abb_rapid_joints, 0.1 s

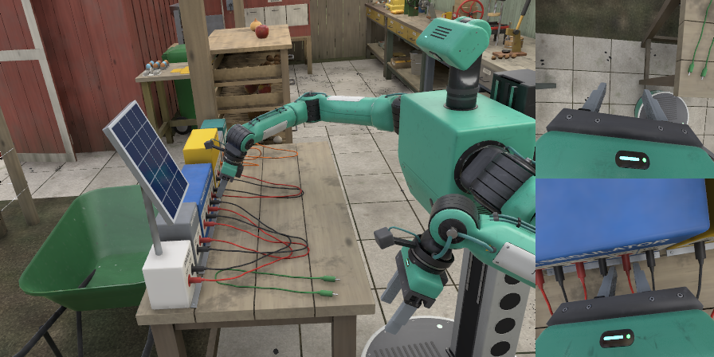R joints 81 53 -83 97 64 -75 53, 697 -332 919, 42 -6 -90, -13 -99 1, 30. L joints 129 105 -107 135 90 -87 17, 397 448 1034, 41 -10 -91, -25 -97 0, 66. Torso joints 585. Base. Camera 647 1037 1610, -8 -90 -44, -99 12 -8
T_ROB_R: MoveAbsJ [81.1,53.2,-82.9,96.9,64.2,-75.1,53.5], vmax, fine, tool0;
T_ROB_R: g_MoveTo 30.2;
T_ROB_L: MoveAbsJ [129.1,104.7,-107.5,134.9,90.2,-87.1,17.4], vmax, fine, tool0;
T_ROB_L: g_MoveTo 66.3;
Set_torso [584.9];
Set_base [0.0,0.0,0.0];

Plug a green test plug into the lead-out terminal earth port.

T_ROB_R: MoveAbsJ [81.7,52.6,-82.0,101.6,64.8,-77.4,55.1], vmax, fine, tool0;
T_ROB_R: g_MoveTo 66.2;
Set_base [0.1,0.0,0.0];
